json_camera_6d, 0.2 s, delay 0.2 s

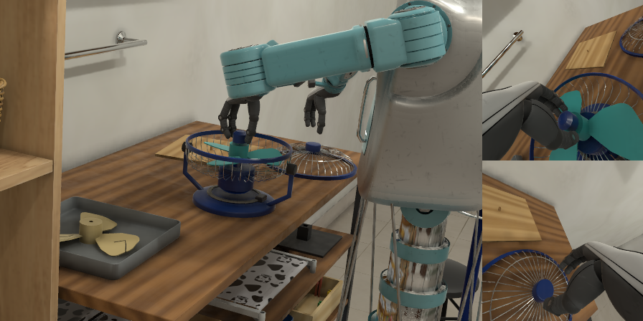R 207 -98 2265, -8 96 28, -29 -30 91, 60, tips 15 9 124, 21 84 125, 4 84 125. L -3 -60 1882, -8 96 27, 67 26 -70, 41, tips 15 -19 124, 21 -75 125, 4 -75 125. Base. Camera 642, 9 -96 -28
{"right": {"position": [0.207, -0.098, 2.265], "rotation": [-0.954, 0.005, -0.300, -0.288, -0.296, 0.911], "gripper": 0.060, "thumb": [0.015, 0.009, 0.124], "index": [0.021, 0.084, 0.125], "middle": [0.004, 0.084, 0.125]}, "left": {"position": [-0.003, -0.060, 1.882], "rotation": [0.739, -0.124, 0.662, 0.669, 0.256, -0.698], "gripper": 0.041, "thumb": [0.015, -0.019, 0.124], "index": [0.021, -0.075, 0.125], "middle": [0.004, -0.075, 0.125]}, "base": [0.000, 0.000, 0.000]}

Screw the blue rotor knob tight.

{"right": {"position": [0.207, -0.098, 2.265], "rotation": [-0.954, 0.004, -0.300, -0.288, -0.296, 0.911], "gripper": 0.060, "thumb": [0.015, 0.009, 0.124], "index": [0.021, 0.084, 0.125], "middle": [0.004, 0.084, 0.125]}, "left": {"position": [-0.003, -0.060, 1.882], "rotation": [-0.091, -0.283, 0.955, 0.992, 0.054, 0.110], "gripper": 0.041, "thumb": [0.015, -0.019, 0.124], "index": [0.021, -0.074, 0.125], "middle": [0.004, -0.075, 0.125]}, "base": [0.000, 0.000, 0.000]}
